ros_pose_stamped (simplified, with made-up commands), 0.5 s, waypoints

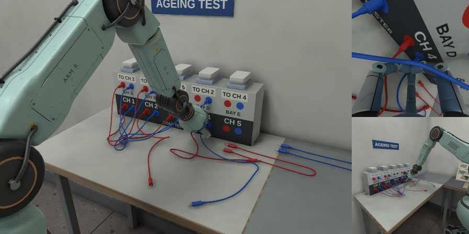R 637 34 48, 71 1 -71, 36 -86 35, 0, tips 0 -8 133, 6 3 131, -7 7 133. Base. Camera -153 -468 546, 71 56 -43, 61 -79 -3
pose: {position: {x: 0.6369, y: 0.0339, z: 0.0482}, orientation: {x: 0.891, y: 0.244, z: 0.371, w: 0.095}}
gripper: {position: 0.0003}
thumb: {thumb_x: 0.0000, thumb_y: -0.0080, thumb_z: 0.1326}
index: {index_x: 0.0057, index_y: 0.0035, index_z: 0.1305}
middle: {middle_x: -0.0069, middle_y: 0.0068, middle_z: 0.1332}
base: {forward: 0.0000, left: 0.0000, turn_left: 0.000}

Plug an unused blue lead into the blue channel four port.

pose: {position: {x: 0.6466, y: 0.0342, z: 0.0522}, orientation: {x: 0.811, y: 0.255, z: 0.515, w: 0.108}}
gripper: {position: 0.0077}
thumb: {thumb_x: 0.0000, thumb_y: 0.0080, thumb_z: 0.1201}
index: {index_x: -0.0112, index_y: -0.0065, index_z: 0.1150}
middle: {middle_x: 0.0131, middle_y: -0.0071, middle_z: 0.1125}
base: {forward: -0.0003, left: 0.0000, turn_left: 0.000}
